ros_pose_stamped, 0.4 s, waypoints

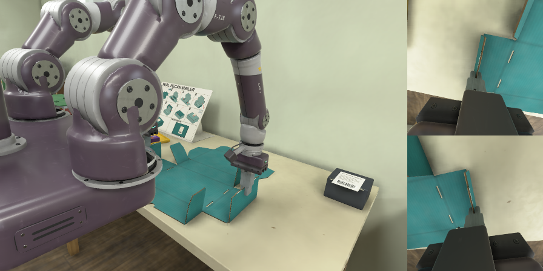R 467 -181 70, 0 0 -100, 10 -100 0, 2. L 423 268 70, 0 1 -100, 10 -100 -1, 2. Base. Camera -113 -510 451, 71 63 -32, 67 -74 5
right_pose: {position: {x: 0.4667, y: -0.1810, z: 0.0700}, orientation: {x: 0.999, y: 0.050, z: 0.002, w: 0.002}}
right_gripper: {position: 0.0017}
left_pose: {position: {x: 0.4227, y: 0.2675, z: 0.0703}, orientation: {x: -0.999, y: -0.049, z: 0.002, w: 0.005}}
left_gripper: {position: 0.0017}
base: {forward: 0.0000, left: 0.0000, turn_left: 0.000}

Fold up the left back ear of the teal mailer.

right_pose: {position: {x: 0.4663, y: -0.1809, z: 0.0653}, orientation: {x: 0.999, y: 0.050, z: 0.002, w: 0.000}}
right_gripper: {position: 0.0002}
left_pose: {position: {x: 0.4228, y: 0.2876, z: 0.0744}, orientation: {x: -0.999, y: -0.047, z: 0.003, w: 0.004}}
left_gripper: {position: 0.0565}
base: {forward: 0.0000, left: -0.0001, turn_left: 0.000}
